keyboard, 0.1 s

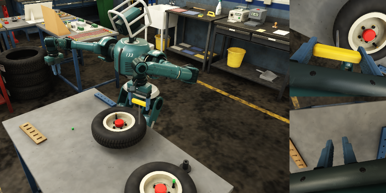R -577 679 1394, 1 100 -1, 65 0 76, 20. L -22 637 950, -1 100 0, -85 0 52, 84. Base. Camera 922, 0 53 85, 100 -1 0

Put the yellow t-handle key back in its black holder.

L> d24 f8 s16 q8 x9
